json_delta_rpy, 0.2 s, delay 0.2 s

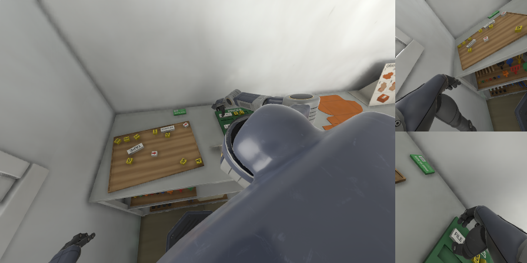R 420 -642 75, -5 -12 -99, 91 -42 0, 43, tips 15 18 124, 24 76 125, 6 76 126, -10 41 64, -21 40 58. L 280 210 153, 0 0 -100, -94 33 0, 96, tips 15 12 123, 21 -106 124, 4 -106 125, -13 -107 122, -28 -104 102. Base. Head -47 52. Camera 83 -57 706, 42 -45 -79, -73 -69 0

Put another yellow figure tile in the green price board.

{"right": {"position": {"x": 25.0, "y": 44.8, "z": 0.0}, "rotation": {"roll": 0.8, "pitch": -0.2, "yaw": 2.7}, "ring": {"ring_x": 0.0, "ring_y": -1.1, "ring_z": 0.8}}}
